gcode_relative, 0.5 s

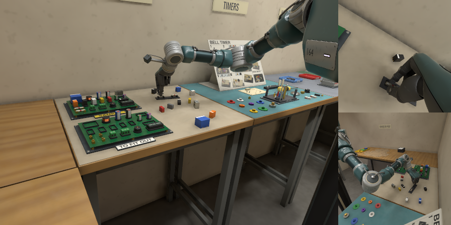R 542 -379 884, 1 -1 -100, 45 -90 1, 0, tips 15 37 125, 17 54 126, 6 44 67, -10 40 59, -21 41 53. Base. Camera 398 572 1178, 9 -92 -38, -99 -12 5

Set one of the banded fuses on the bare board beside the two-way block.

G91 G1 X28.7 Y129.4 Z28.8 A0.2 B-0.2 C1.6 S0.4
M100 (middle) 0.0 1.1 -1.3
M100 (ring) -0.9 1.1 -1.1
